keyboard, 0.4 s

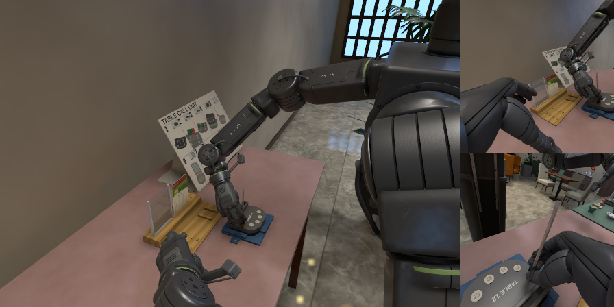R 36 564 666, 44 90 1, 2 0 -100, 9, tips 13 29 105, 20 51 106, 6 51 106, -8 34 56, -18 33 50. L -70 448 408, 22 78 58, 59 36 -72, 81, tips 13 10 103, 18 -89 104, 3 -89 105, -11 -90 102, -24 -88 86. Base. Camera 630, 0 47 88, 100 0 0

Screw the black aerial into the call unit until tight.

R> x9 thumb 1 11 -6 index -2 -9 -3 middle -1 -8 -4 ring 0 0 -3 little 1 0 -1
